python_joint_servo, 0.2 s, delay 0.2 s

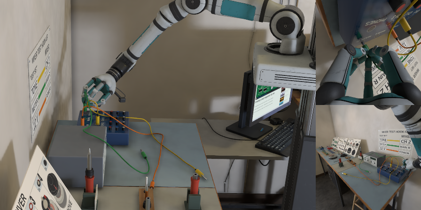R joints 9 76 65 84 54 -134, 799 82 96, 44 74 -51, 25 45 86, 12, tips 0 -14 145, 12 -4 144, 9 12 145, -8 11 145, -12 -4 144. Torso joints 838. Camera 243 1944 853, 14 -92 -36, -99 -16 5
arm.servo_j([0.164, 1.322, 1.138, 1.474, 0.939, -2.342])
arm.gripper.move(0.012)
arm.move_thumb(0.000, -0.014, 0.145)
arm.move_index(0.012, -0.004, 0.144)
arm.move_middle(0.009, 0.012, 0.145)
arm.move_ring(-0.008, 0.011, 0.145)
arm.move_little(-0.012, -0.004, 0.144)
torso.move(0.838)

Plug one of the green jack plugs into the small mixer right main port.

arm.servo_j([0.160, 1.356, 1.111, 1.475, 0.930, -2.340])
arm.gripper.move(0.000)
arm.move_middle(0.007, 0.009, 0.144)
arm.move_ring(-0.006, 0.008, 0.144)
arm.move_little(-0.013, -0.004, 0.145)
